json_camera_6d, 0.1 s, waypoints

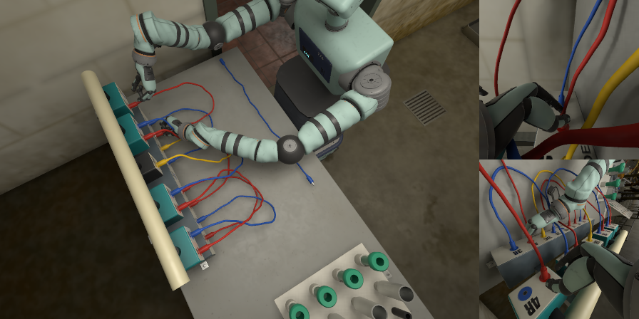R -321 -206 793, -73 33 60, 47 88 9, 11, tips 13 22 104, 13 56 105, 5 36 62. L -286 -105 955, -71 36 61, 47 88 2, 0, tips 14 -31 103, 14 -47 104, 5 -37 60. Base. Camera 912, -2 -34 -94
{"right": {"position": [-0.321, -0.206, 0.793], "rotation": [0.499, -0.349, 0.793, 0.468, 0.879, 0.092], "gripper": 0.011, "thumb": [0.013, 0.022, 0.104], "index": [0.013, 0.056, 0.105], "middle": [0.005, 0.036, 0.062]}, "left": {"position": [-0.286, -0.105, 0.955], "rotation": [0.527, -0.302, 0.795, 0.470, 0.882, 0.024], "gripper": 0.000, "thumb": [0.014, -0.031, 0.103], "index": [0.014, -0.047, 0.104], "middle": [0.005, -0.037, 0.060]}, "base": [0.000, 0.000, 0.000]}

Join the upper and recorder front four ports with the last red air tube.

{"right": {"position": [-0.321, -0.205, 0.793], "rotation": [0.500, -0.350, 0.792, 0.469, 0.879, 0.092], "gripper": 0.011, "thumb": [0.013, 0.021, 0.105], "index": [0.013, 0.056, 0.105], "middle": [0.005, 0.036, 0.062]}, "left": {"position": [-0.291, -0.101, 0.953], "rotation": [0.529, -0.309, 0.790, 0.476, 0.879, 0.025], "gripper": 0.000, "thumb": [0.016, -0.051, 0.095], "index": [0.018, -0.028, 0.095], "middle": [0.005, -0.037, 0.058]}, "base": [0.001, 0.000, 0.000]}
